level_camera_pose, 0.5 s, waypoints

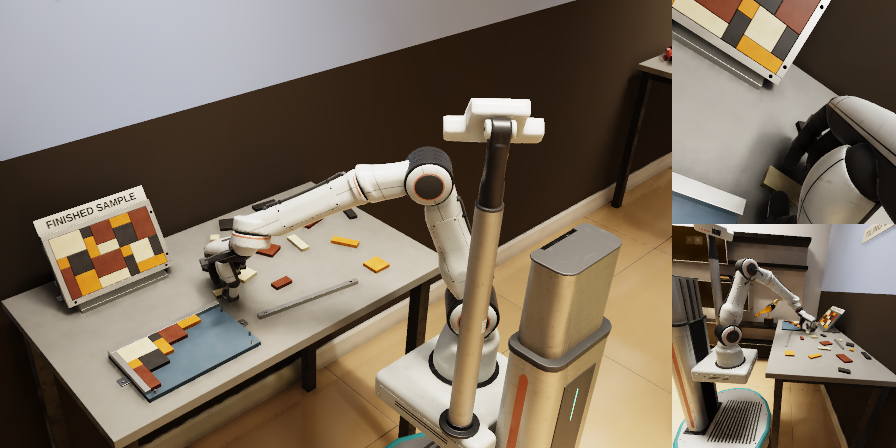R -269 1124 1524, -3 100 5, -53 -6 85, 17, tips 24 39 155, 24 94 156, 9 61 105, -14 57 94, -31 55 85. Base. Camera 1982, 1 52 86, 100 -2 0
R433781631497600505447494585017t500500500i500500500m500500500r500500500l500500500 B500500500

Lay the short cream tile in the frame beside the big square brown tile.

R433783631497600505447494585007t500506500i501490500
